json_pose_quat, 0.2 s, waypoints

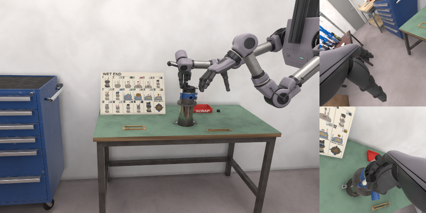R 635 -315 288, 0 0 -100, -42 -91 0, 19, tips 14 30 124, 22 64 125, 5 64 125, -12 42 56, -28 40 51. L 590 285 412, 0 0 -100, -100 0 0, 96, tips 15 12 123, 26 -105 124, 5 -106 125, -16 -106 122, -40 -102 103. Base. Camera 900 1314 653, -7 -95 -30, -100 6 4
{"right": {"position": [0.635, -0.315, 0.288], "rotation": [0.000, -0.977, 0.215, 0.001], "gripper": 0.019, "thumb": [0.014, 0.030, 0.124], "index": [0.022, 0.064, 0.125], "middle": [0.005, 0.064, 0.125], "ring": [-0.012, 0.042, 0.056], "little": [-0.028, 0.040, 0.051]}, "left": {"position": [0.590, 0.285, 0.412], "rotation": [0.000, 0.707, -0.707, 0.000], "gripper": 0.096, "thumb": [0.015, 0.012, 0.123], "index": [0.026, -0.105, 0.124], "middle": [0.005, -0.106, 0.125], "ring": [-0.016, -0.106, 0.122], "little": [-0.040, -0.102, 0.103]}, "base": [0.000, 0.000, 0.000]}

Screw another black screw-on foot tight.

{"right": {"rotation": [0.000, -0.988, 0.154, 0.001], "gripper": 0.020, "thumb": [0.014, 0.029, 0.124], "index": [0.022, 0.065, 0.125], "middle": [0.005, 0.065, 0.125], "little": [-0.027, 0.040, 0.051]}, "left": {"position": [0.590, 0.285, 0.413]}}
